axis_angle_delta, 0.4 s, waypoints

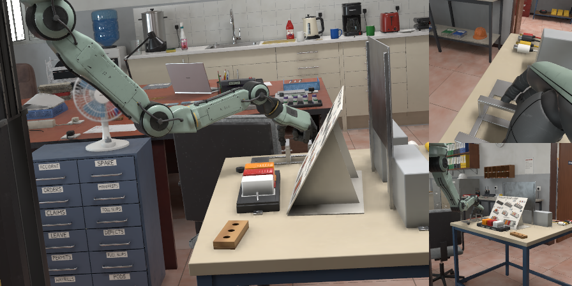R 733 421 66, 2 52 -86, 100 -4 0, 54, tips 20 7 149, 20 107 150, 8 53 85, -13 48 75. Base. Camera 656 -1916 557, -8 98 -20, 99 7 -9

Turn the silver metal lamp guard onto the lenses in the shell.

position: -0.3 -0.3 4.2; gripper: 3.9; thumb: 0.1 3.1 -0.3; index: 0.3 -3.2 -0.2; middle: 0.0 0.0 -0.7; ring: 0.0 0.1 -0.4
base: 0.0 0.0 0.0
